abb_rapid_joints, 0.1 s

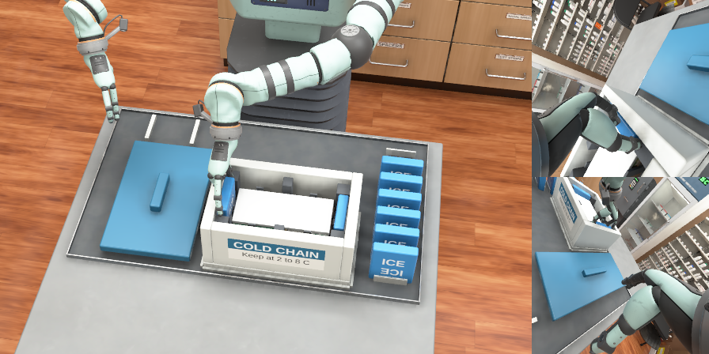R joints 62 103 -54 117 113 -56 23, 454 -348 202, 0 -1 -100, 90 43 0, 81, tips 13 -16 101, 17 93 103, 3 95 103. L joints 99 12 -79 54 89 -90 81, 604 -64 142, -5 22 -98, -99 14 8, 46, tips 16 -11 106, 16 -29 61, 2 -110 100. Torso joints 278. Base. Camera 1768 199 1579, -64 -10 -76, -15 99 0
T_ROB_R: MoveAbsJ [61.9,103.0,-54.0,116.9,113.3,-56.1,23.2], vmax, fine, tool0;
T_ROB_R: g_MoveTo 80.6;
T_ROB_R: Set_thumb [12.7,-15.6,100.6];
T_ROB_R: Set_index [17.3,92.9,102.7];
T_ROB_R: Set_middle [3.5,94.5,102.7];
T_ROB_L: MoveAbsJ [99.3,11.7,-79.1,53.6,89.0,-90.0,80.8], vmax, fine, tool0;
T_ROB_L: g_MoveTo 45.8;
T_ROB_L: Set_thumb [15.9,-11.4,106.0];
T_ROB_L: Set_index [16.4,-29.2,60.8];
T_ROB_L: Set_middle [1.8,-110.4,100.2];
Set_torso [278.0];
Set_base [0.0,0.0,0.0];

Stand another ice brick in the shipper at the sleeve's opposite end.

T_ROB_R: MoveAbsJ [61.8,103.0,-54.0,116.9,113.4,-56.0,23.1], vmax, fine, tool0;
T_ROB_R: Set_thumb [12.5,-15.6,100.6];
T_ROB_R: Set_index [17.4,94.4,101.4];
T_ROB_R: Set_middle [3.5,94.6,102.6];
T_ROB_L: MoveAbsJ [99.4,11.6,-79.1,53.6,89.0,-90.1,81.0], vmax, fine, tool0;
T_ROB_L: g_MoveTo 31.3;
T_ROB_L: Set_thumb [15.4,-30.7,103.3];
T_ROB_L: Set_middle [2.9,-97.3,106.4];
Set_base [0.1,-0.2,0.0];
